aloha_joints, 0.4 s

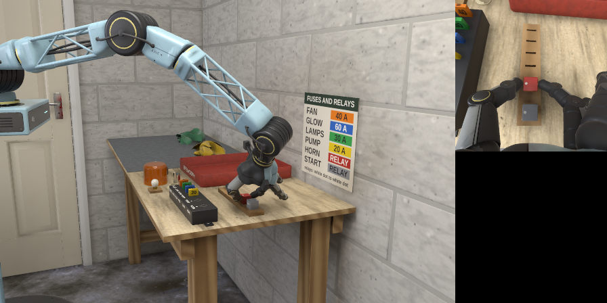R joints 30 73 3 56 30 77 -51, 807 -250 42, -6 63 -77, 99 12 3, 30, tips 0 -29 175, 30 123 158, 0 24 176, -30 118 163. Torso joints 576. Base. Camera 466 -1390 434, 23 95 -21, 97 -24 0
[0.530, 1.282, 0.044, 0.984, 0.529, 1.340, -0.891, 0.20, 0.000, -0.029, 0.175, 0.030, 0.123, 0.158, 0.000, 0.024, 0.176, -0.030, 0.118, 0.163, 0.576, 0.000, 0.000, 0.000]

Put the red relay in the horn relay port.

[0.529, 1.283, 0.044, 0.983, 0.530, 1.337, -0.891, 0.26, 0.000, -0.032, 0.176, 0.030, 0.125, 0.157, 0.000, 0.030, 0.178, -0.030, 0.125, 0.156, 0.576, 0.000, 0.000, 0.000]
